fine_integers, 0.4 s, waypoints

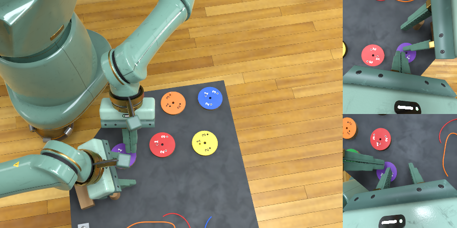R 626 -227 23, 29 39 -87, 81 -59 0, 46. L 602 -177 31, 30 -42 -85, -81 -59 1, 1. Camera 810 -320 849, -20 30 -93, 81 58 1
62606,-22655,2297,-25338,-12799,-6561,4638,60234,-17695,3076,25065,-12647,6986,78

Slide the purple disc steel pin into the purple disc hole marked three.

62612,-22686,1977,-25367,-12843,-6499,4657,60272,-17616,2193,25109,-12650,6895,40
